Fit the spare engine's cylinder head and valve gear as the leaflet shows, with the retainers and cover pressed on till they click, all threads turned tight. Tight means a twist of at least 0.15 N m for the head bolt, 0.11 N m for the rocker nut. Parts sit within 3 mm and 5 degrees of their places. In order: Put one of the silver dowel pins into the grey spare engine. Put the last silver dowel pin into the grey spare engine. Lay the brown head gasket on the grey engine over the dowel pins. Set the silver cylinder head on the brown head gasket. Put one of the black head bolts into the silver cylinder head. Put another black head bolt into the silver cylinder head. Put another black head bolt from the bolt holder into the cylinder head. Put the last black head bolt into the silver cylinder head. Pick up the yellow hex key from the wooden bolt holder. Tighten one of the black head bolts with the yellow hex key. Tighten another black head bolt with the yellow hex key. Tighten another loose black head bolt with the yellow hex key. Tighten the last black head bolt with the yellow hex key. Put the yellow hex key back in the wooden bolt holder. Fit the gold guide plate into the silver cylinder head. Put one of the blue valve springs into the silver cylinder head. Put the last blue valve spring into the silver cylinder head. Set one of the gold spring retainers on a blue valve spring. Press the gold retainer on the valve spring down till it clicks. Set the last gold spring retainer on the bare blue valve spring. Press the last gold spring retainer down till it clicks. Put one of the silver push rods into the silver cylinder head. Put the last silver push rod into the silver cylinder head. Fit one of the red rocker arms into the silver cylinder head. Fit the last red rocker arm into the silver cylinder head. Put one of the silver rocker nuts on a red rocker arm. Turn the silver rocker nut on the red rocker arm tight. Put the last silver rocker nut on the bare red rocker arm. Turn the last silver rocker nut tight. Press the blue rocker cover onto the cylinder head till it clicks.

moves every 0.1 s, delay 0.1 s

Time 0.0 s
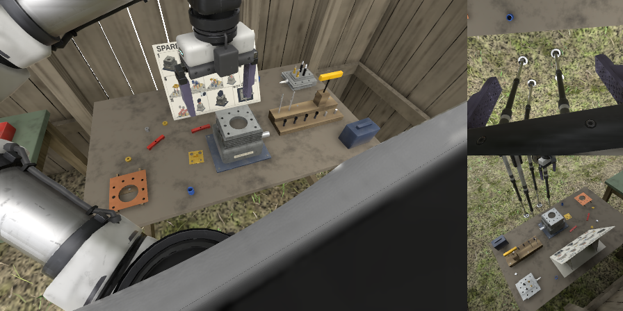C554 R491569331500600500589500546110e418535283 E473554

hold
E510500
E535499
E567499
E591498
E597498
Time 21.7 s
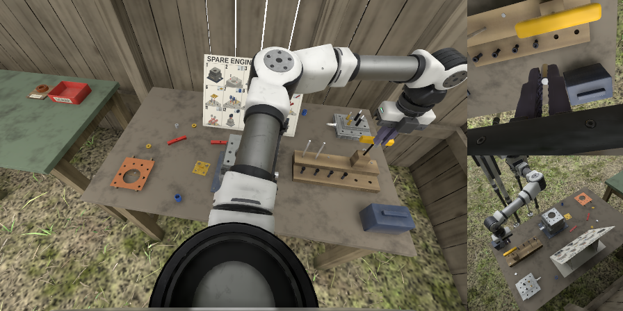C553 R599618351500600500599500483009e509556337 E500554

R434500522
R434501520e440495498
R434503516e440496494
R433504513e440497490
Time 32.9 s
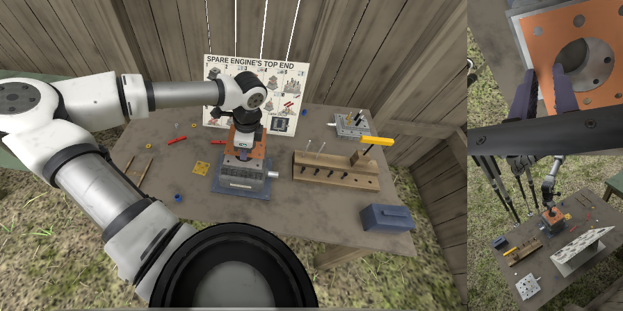C553 R505629343500600500517500599019e428550300 E500554

R498505492
R497509490
R498511493
R499512496
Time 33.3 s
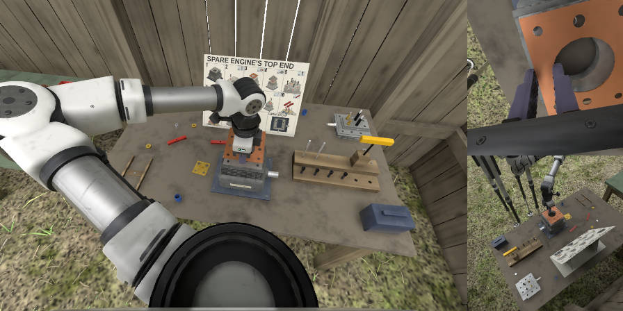C553 R505632340500600500517500599019e426551299 E500554

R500511499
R499511499
R500511500
hold
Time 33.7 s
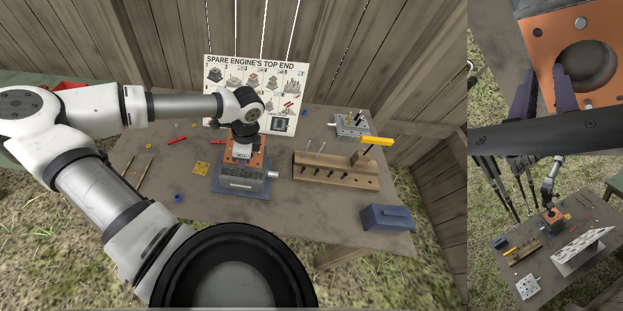C553 R504636339500600500517500599019e426553300 E500554

hold
hold
hold
R500494500
R500488500
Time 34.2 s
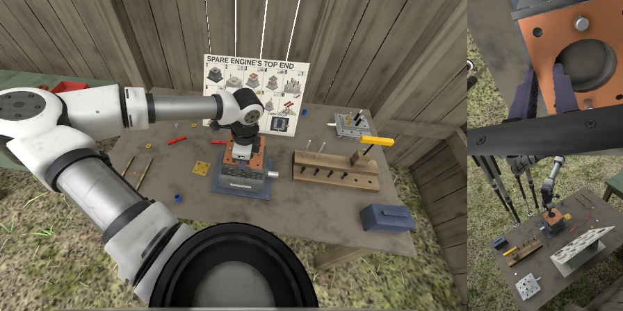C553 R504636339500600500517500599019e426553300 E500554

R500480501
R501478504
R502483508
R502492511
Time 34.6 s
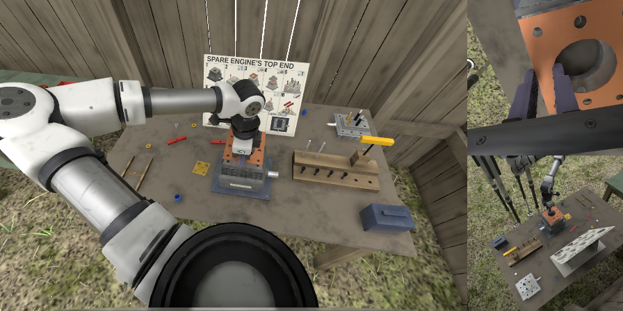C553 R505629340500600500516500599019e427549299 E500554

R502498508
R501500504
hold
hold
